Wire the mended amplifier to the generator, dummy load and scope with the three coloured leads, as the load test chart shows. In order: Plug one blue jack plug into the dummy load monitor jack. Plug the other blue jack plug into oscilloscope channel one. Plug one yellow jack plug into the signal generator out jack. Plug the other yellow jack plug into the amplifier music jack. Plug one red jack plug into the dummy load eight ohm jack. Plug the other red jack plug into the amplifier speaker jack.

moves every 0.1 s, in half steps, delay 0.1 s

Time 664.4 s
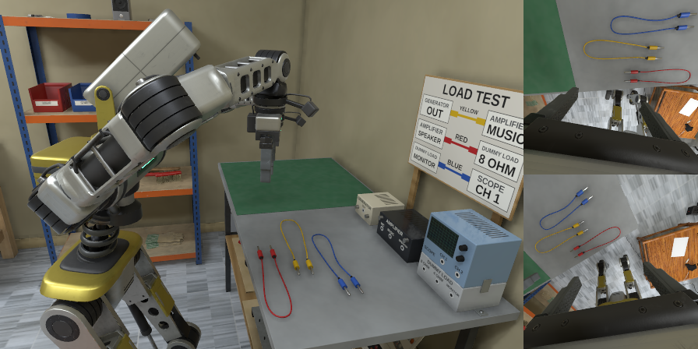C522 R505566429500600500492500400110e467522368 L509591501500600500492500400110e467550558

hold
R500494500 L500494500
R500480500e500482500 L500480500e500482500
R500464500e500464500 L500464500e500464500
R500454500e499456502 L500454500e500456500
R500452500e499458502 L500452500e501458498
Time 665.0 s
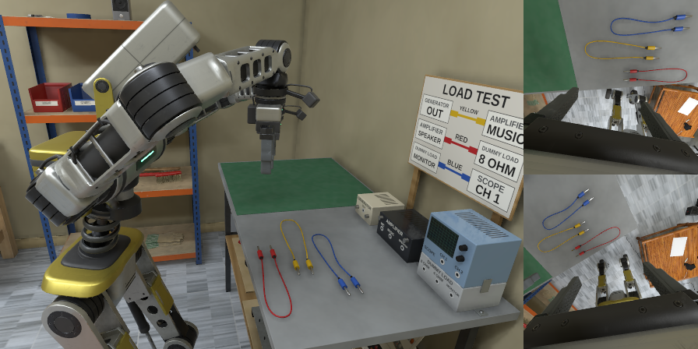C522 R505560429500600500492500400110e467518368 L509585501500600500492500400110e467546558

R500456500e500460500 L500456500e500460500
R500468500e501462498 L500468500e499462502
R500484500e502472496 L500484500e499472502
hold
hold
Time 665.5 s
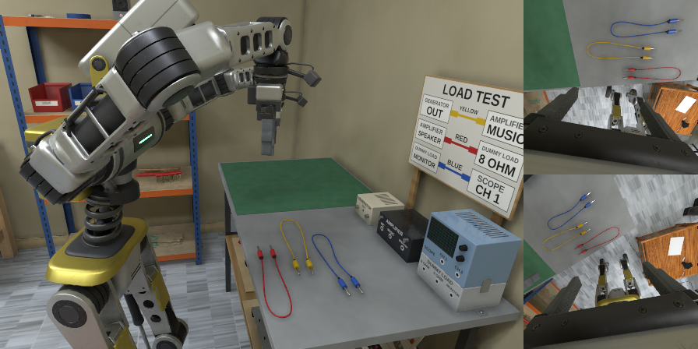C522 R505551429500600500492500400110e467508368 L509576501500600500492500400110e467536558

hold
hold
hold
B500500502
B500500507
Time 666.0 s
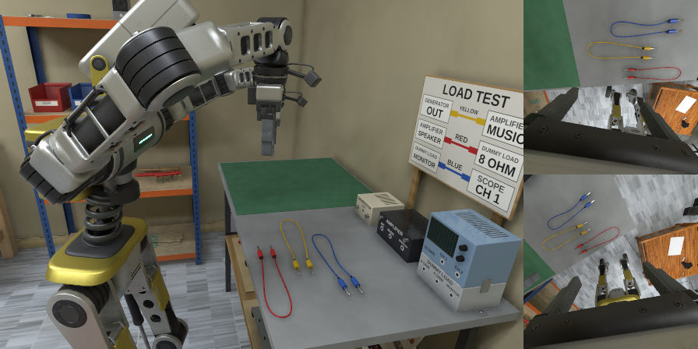C522 R505552429500600500492500400110e467508368 L509576501500600500492500400110e467536558

B500500514
B500500521
R499500502 L499500502 B500500527
B500500533
B500500539
